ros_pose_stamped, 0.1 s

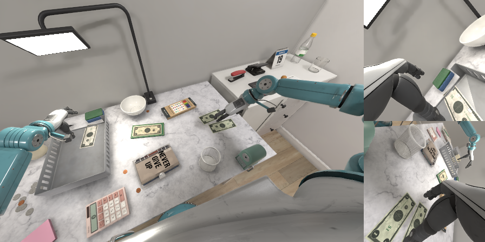R 452 -387 102, 31 -12 -94, 4 99 -11, 96, tips 15 -12 123, 21 101 126, 4 106 125. L 640 331 127, 37 6 -93, -92 14 -36, 96, tips 15 12 123, 21 -106 124, 4 -106 125. Base. Head -20 52. Camera 146 -26 588, 58 -21 -79, -34 -94 0
right_pose: {position: {x: 0.4516, y: -0.3866, z: 0.1024}, orientation: {x: 0.010, y: 0.986, z: -0.060, w: 0.156}}
right_gripper: {position: 0.0960}
right_thumb: {thumb_x: 0.0151, thumb_y: -0.0120, thumb_z: 0.1231}
right_index: {index_x: 0.0209, index_y: 0.1014, index_z: 0.1256}
right_middle: {middle_x: 0.0042, middle_y: 0.1064, middle_z: 0.1251}
left_pose: {position: {x: 0.6401, y: 0.3314, z: 0.1271}, orientation: {x: -0.647, y: 0.737, z: -0.102, w: 0.164}}
left_gripper: {position: 0.0960}
left_thumb: {thumb_x: 0.0152, thumb_y: 0.0120, thumb_z: 0.1231}
left_index: {index_x: 0.0212, index_y: -0.1057, index_z: 0.1242}
left_middle: {middle_x: 0.0041, middle_y: -0.1062, middle_z: 0.1253}
base: {forward: 0.0000, left: 0.0000, turn_left: 0.000}
head: {pan: -0.350, tilt: 0.907}

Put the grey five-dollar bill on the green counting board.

right_pose: {position: {x: 0.4515, y: -0.3865, z: 0.1022}, orientation: {x: 0.010, y: 0.986, z: -0.060, w: 0.156}}
right_thumb: {thumb_x: 0.0150, thumb_y: -0.0121, thumb_z: 0.1233}
right_index: {index_x: 0.0210, index_y: 0.1056, index_z: 0.1238}
right_middle: {middle_x: 0.0043, middle_y: 0.1058, middle_z: 0.1257}
left_pose: {position: {x: 0.6413, y: 0.3307, z: 0.1178}, orientation: {x: -0.650, y: 0.741, z: -0.087, w: 0.146}}
left_thumb: {thumb_x: 0.0152, thumb_y: 0.0100, thumb_z: 0.1241}
left_index: {index_x: 0.0212, index_y: -0.1037, index_z: 0.1252}
left_middle: {middle_x: 0.0041, middle_y: -0.1042, middle_z: 0.1253}
base: {forward: 0.0000, left: 0.0002, turn_left: 0.000}
